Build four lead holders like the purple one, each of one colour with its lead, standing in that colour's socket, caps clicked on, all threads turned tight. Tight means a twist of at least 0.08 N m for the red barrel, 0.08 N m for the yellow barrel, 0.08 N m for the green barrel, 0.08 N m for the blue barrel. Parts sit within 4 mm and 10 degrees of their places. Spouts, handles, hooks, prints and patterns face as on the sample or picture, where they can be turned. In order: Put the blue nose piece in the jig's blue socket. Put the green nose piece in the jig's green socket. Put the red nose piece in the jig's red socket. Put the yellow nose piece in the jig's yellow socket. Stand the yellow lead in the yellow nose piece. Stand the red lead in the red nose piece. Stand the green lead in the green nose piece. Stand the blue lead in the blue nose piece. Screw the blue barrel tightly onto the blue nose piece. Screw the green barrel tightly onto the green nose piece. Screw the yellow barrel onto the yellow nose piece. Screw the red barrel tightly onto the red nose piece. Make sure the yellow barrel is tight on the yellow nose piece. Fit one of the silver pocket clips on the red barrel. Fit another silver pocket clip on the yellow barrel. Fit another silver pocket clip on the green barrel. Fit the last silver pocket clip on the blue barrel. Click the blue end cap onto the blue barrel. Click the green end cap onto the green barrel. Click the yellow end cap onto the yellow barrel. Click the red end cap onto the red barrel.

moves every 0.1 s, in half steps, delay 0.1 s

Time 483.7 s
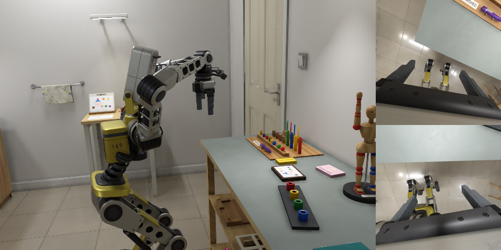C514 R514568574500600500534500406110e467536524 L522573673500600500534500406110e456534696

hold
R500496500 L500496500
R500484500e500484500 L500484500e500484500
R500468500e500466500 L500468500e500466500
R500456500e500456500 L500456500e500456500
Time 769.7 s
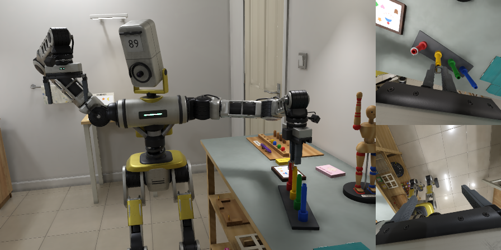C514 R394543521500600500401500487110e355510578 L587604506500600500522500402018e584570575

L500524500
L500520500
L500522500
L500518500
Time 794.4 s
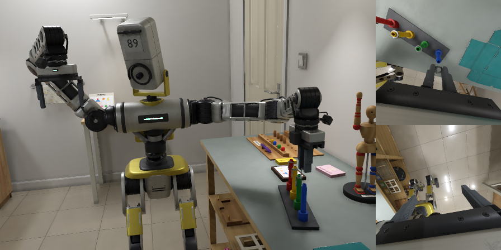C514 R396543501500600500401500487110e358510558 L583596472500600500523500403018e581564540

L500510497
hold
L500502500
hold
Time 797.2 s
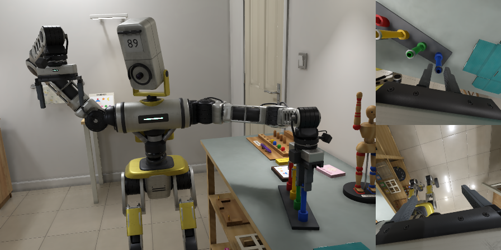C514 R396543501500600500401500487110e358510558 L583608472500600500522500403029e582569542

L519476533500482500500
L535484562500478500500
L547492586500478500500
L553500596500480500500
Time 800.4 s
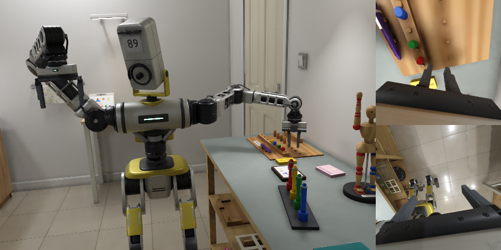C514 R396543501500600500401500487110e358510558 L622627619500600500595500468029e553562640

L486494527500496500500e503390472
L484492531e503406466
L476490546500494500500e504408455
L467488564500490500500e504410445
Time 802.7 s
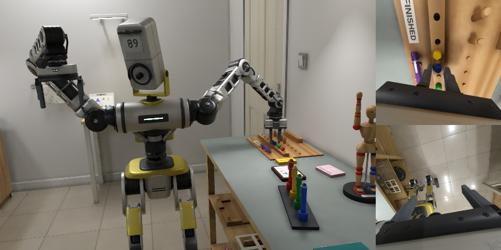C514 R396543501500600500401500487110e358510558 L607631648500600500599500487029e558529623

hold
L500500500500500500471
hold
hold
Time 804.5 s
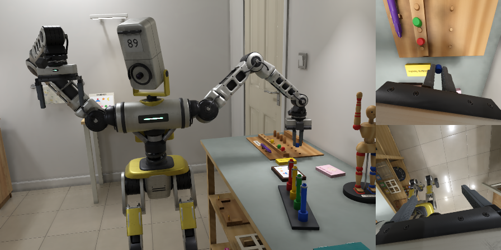C514 R396543501500600500401500487110e358510558 L624622607500600501599501487016e568522602

L511502387e514494447
L502502389e511492447
L494502389e507492448
L484500389e501490448
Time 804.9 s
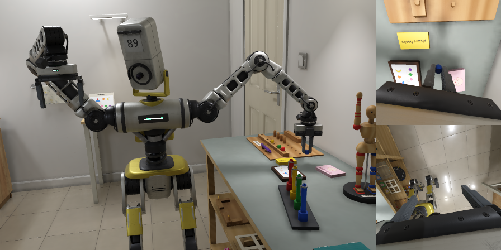C514 R396543501500600500401500487110e358510558 L626622582500600501599500487016e571521590

L480496390e497488446
L472490391e492484447
L469486393e487484446
L466482396e482484447
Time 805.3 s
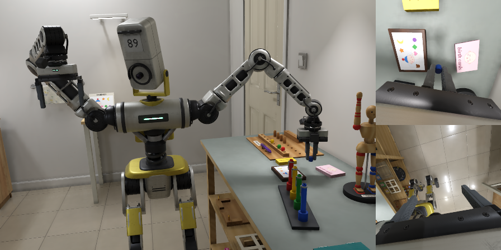C514 R396543501500600500401500487110e358510558 L621621558500600501599500487016e571518578

L463478395e483486457
L460476398e488490476
L459474399e495496488
L459472399e501500492
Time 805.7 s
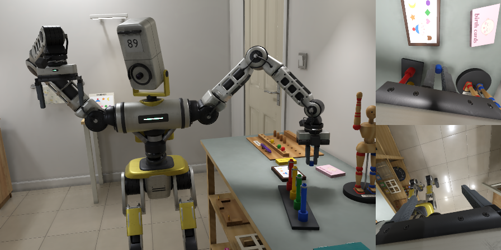C514 R396543501500600500401500487110e358510558 L612617536500600500599500487016e568516568

L457470401e504506489
L456468402e507510486
L456466402e510516484
L456468402e514520476
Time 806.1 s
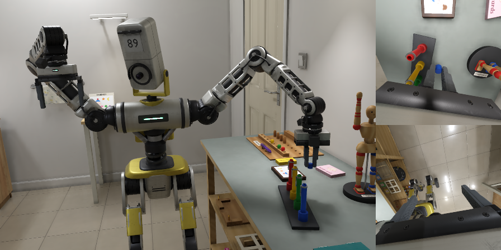C514 R396543501500600500401500487110e358510558 L603610514500600501599500487016e568516565

L456468402e513524469
L456468402e511526460
L453470402497498500500e506528451
L453472402e503530443
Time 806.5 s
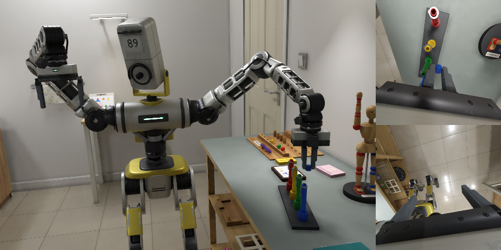C514 R396543501500600500401500487110e358510558 L593603493500600500599500487016e571522558

L455476407e496532439
L465484425e494528445
L474492446e495522460
L485500469e498516476
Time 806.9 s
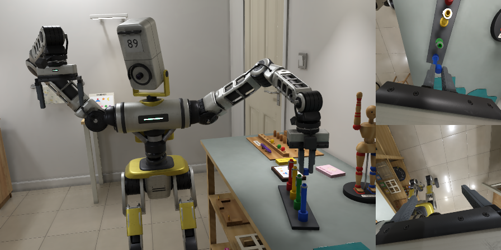C514 R396543501500600500401500487110e358510558 L585598475500600500599500488016e570528545

L493506485e501512489
Le502506496
hold
hold
hold
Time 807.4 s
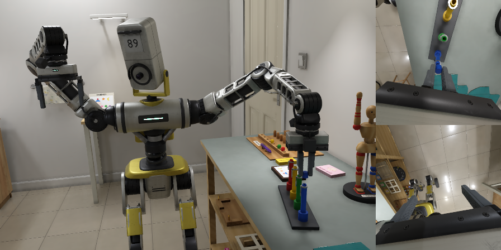C514 R396543501500600500401500487110e358510558 L583599472500600499599500488016e570530542

hold
L499512498
L497524497
L499528498
L499522498
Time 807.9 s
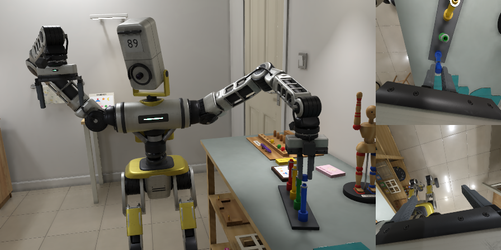C514 R396543501500600500401500487110e358510558 L583602471500600500599500488016e570531541

L500518500
L500518500
L500516500
L498518501503502500500
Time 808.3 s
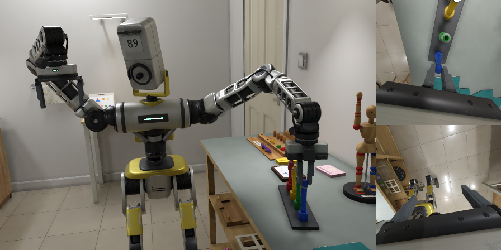C514 R396543501500600500401500487110e358510558 L583606471500600499599500488016e571532541

hold
L501520502
hold
hold
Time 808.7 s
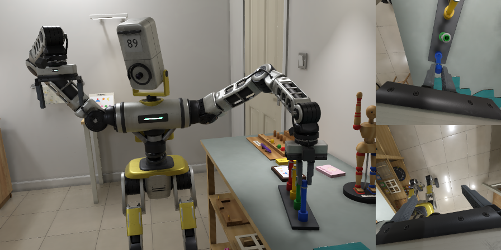C514 R396543502500600500401500487110e358510558 L583606471500600500599500487016e570533540

L501510502
L501502502501500502512
hold
hold
hold
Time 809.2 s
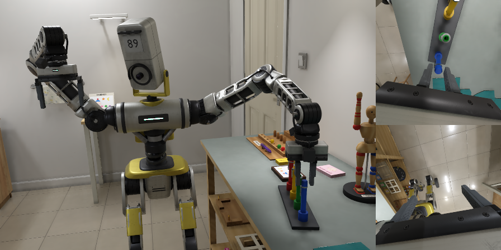C514 R396543501500600500401500487110e358510558 L583606471500600500599500487028e570533540

L500498500
hold
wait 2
L500480500
L502464506
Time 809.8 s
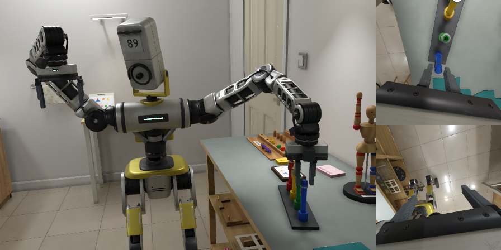C514 R396543501500600500401500487110e358510558 L583606471500600500599500487028e570533540

L518468532
L541486562
L553500583
L555508589
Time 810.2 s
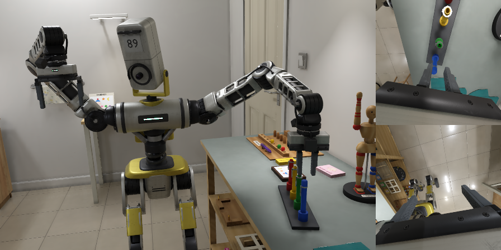C514 R396543501500600500401500487110e358510558 L587600478500600500599500487028e573530548

L556512591
L558514592
L556516591
L555516592502498499500
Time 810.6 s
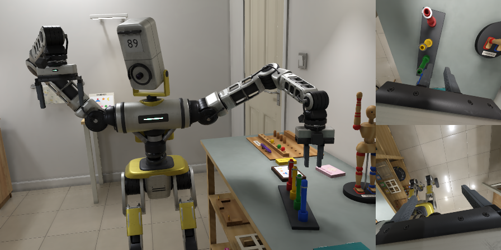C514 R396543501500600500401500487110e358510558 L599602498500600499599500487028e581534567

L555516592
L552518592
L550522593
L549522597
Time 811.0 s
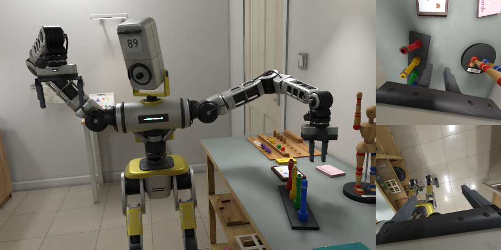C514 R396543501500600500401500487110e358510558 L611606517500600499599500488028e584541584

L547524598502500499500
L543528599
L534532599
L526534601
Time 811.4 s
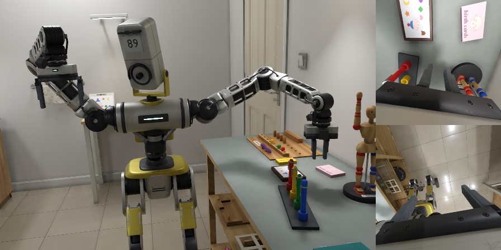C514 R396543501500600500401500487110e358510558 L621612538500600500599500487028e581538596

L514532602
L503526604
L494516606
L488510608
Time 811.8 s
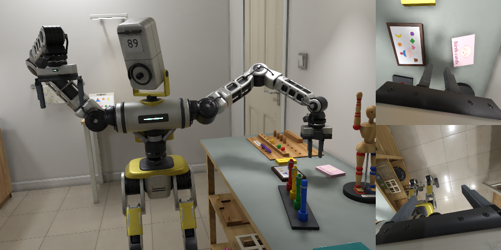C514 R396543501500600500401500487110e358510558 L624619560500600500599500488028e575535605

L484504606
L481502606
L478498606
L475496606
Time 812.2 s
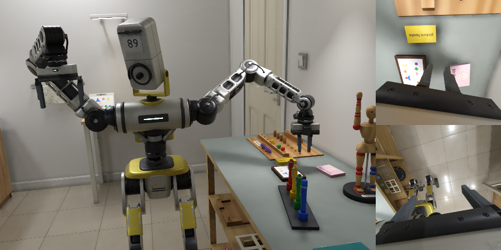C514 R396543501500600500401500487110e358510558 L621620584500600500599500488028e566531616

L474494604
L473496600e454492535
L476498582500502503500e479458484
L484498562e500440446
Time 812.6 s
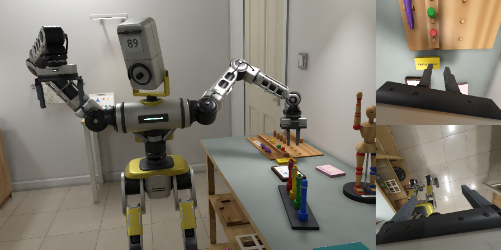C514 R396543501500600500401500487110e358510558 L615619606500600500599500488028e555530626

L490498554502500499500e507452448
L487502557e502472467
L483506574e500490487
L479512582e500502503
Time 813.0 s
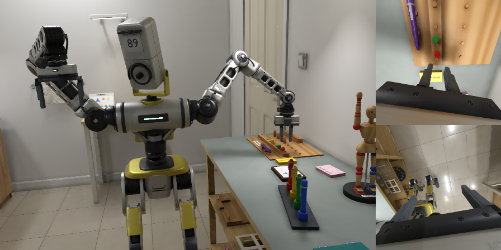C514 R396543501500600500401500487110e358510558 L612619620500600500599500487028e555520617

L484520562e505508503
L491524536e513510500
L496516514
hold
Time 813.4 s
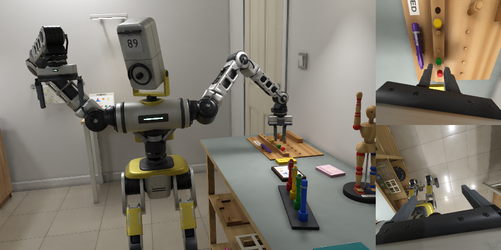C514 R396543501500600500401500487110e358510558 L609623633500600499599500487028e556521617

L500502500
hold
hold
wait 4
L501516502
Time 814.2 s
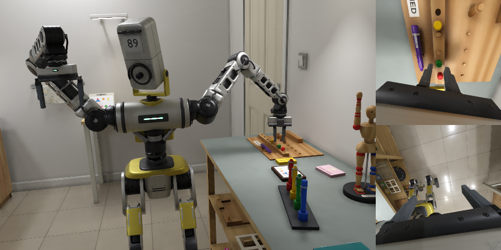C514 R396543501500600500401500487110e358510558 L609624633500600500599500487028e557522617

L503532503
L503536500
L502528499
L500516500
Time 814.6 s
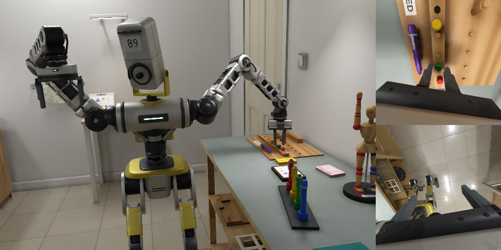C514 R396543501500600500401500487110e358510558 L609629634500600500599500487028e559525618

hold
hold
L500498500500500500472
hold
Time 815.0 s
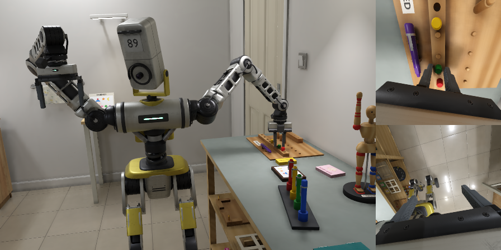C514 R396543501500600500401500487110e358510558 L609631634500600500599500487028e560526619

L500500500
hold
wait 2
L504482492
L509464480
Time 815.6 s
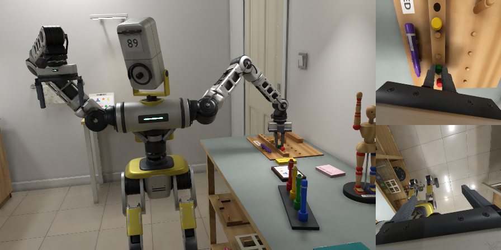C514 R396543501500600500401500487110e358510558 L609631634500600500599500487016e560526619

L523458450500498500500
L536466424
L543476408
L547482402
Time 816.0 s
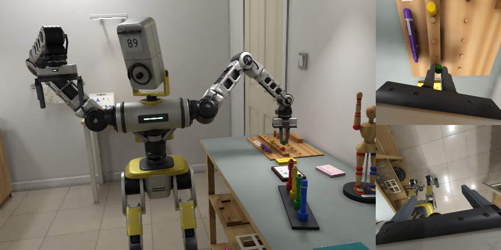C514 R396543501500600500401500487110e358510558 L614623624500600500599500488016e561521612

L547484402
L543488400
L537492397
L530494395e524502441
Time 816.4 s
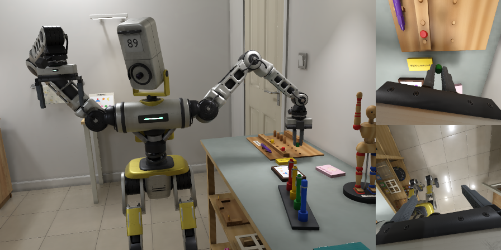C514 R396543501500600500401500487110e358510558 L624620602500600500599500488016e567520601

L519498394
L508502393
L492504393
L479504393
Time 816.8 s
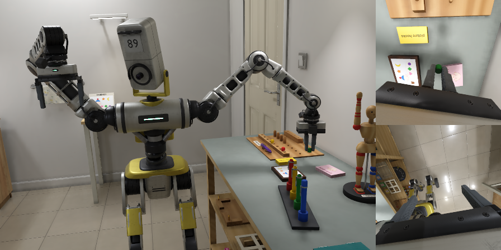C514 R396543501500600500401500487110e358510558 L628619579500600500599500488016e571521589

L469496396
L462488400
L459482402
L454478403500500500500
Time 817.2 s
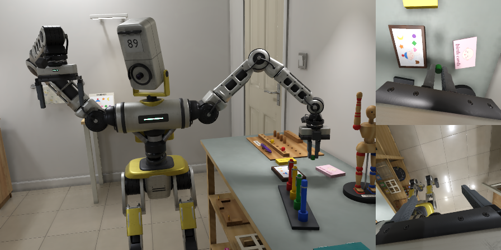C514 R396543501500600500401500487110e358510558 L622618556500600500599500488016e570518578

L453476404e482482463
L451474406e490490482
L451472408e498498494
L451470408e502504496
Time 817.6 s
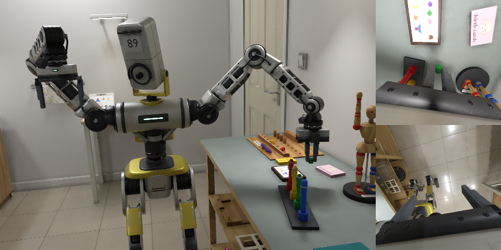C514 R396543501500600500401500487110e358510558 L611613535500600501599500488016e567514570

L450468407e508510494
L450468407e513514487
L449470410e515518480
L449472410e517522473
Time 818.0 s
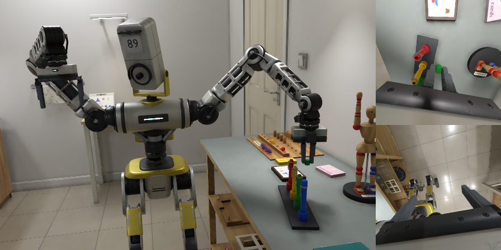C514 R396543501500600500401500487110e358510558 L600607515500600501599500488016e568516568

L449472410e518526465
L453476414e517528460
L464484434e511524466
L473492455e507518474
